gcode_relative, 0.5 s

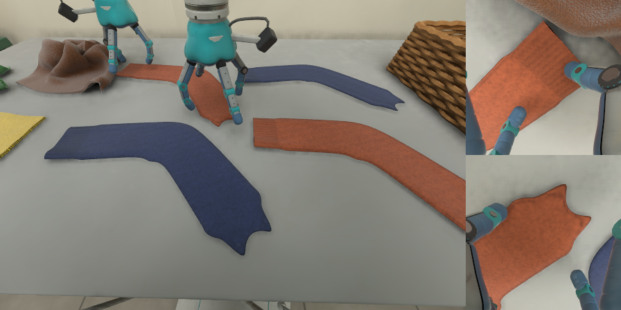R 444 90 33, 0 0 -100, -59 80 0, 90, tips 0 -51 123, 93 0 112, 0 52 123, -93 0 112. L 592 346 32, -1 1 -100, -5 100 1, 56, tips 0 35 123, 97 0 108, 0 -35 123, -97 0 108. Base. Head 9 52. Camera 152 11 223, 61 9 -78, 15 -99 0

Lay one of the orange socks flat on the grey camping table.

T1 G91 G1 X-0.1 Y-0.5 Z-17.0 A0.0 B0.1 C0.0 S90.0
T2 G91 G1 X-0.3 Y0.6 Z-17.0 A0.0 B0.0 C0.0 S56.7
